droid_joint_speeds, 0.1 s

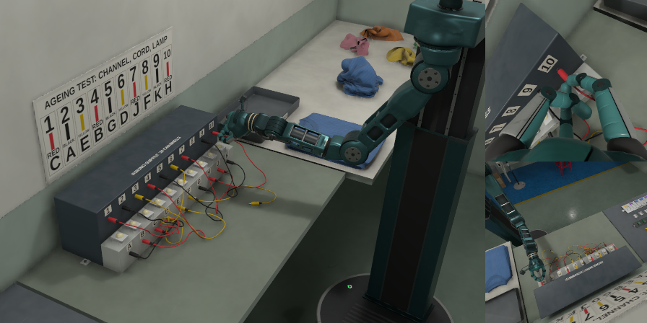R joints 75 25 75 145 15 19, 195 -648 936, -8 -77 -63, -28 63 -72, 14, tips 0 28 104, 9 5 150, -7 4 149. Torso joints 676. Base. Camera 1710 465 2009, -70 -47 -53, -57 82 3

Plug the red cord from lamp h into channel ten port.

[0.02, 0.15, -0.31, -0.47, -0.17, 0.48, 1.00, 0.000, 0.000, 0.000, 0.000, 0.000, 0.000, 0.000, 0.000, 0.000, 0.000, 0.000, 0.000, 0.00]
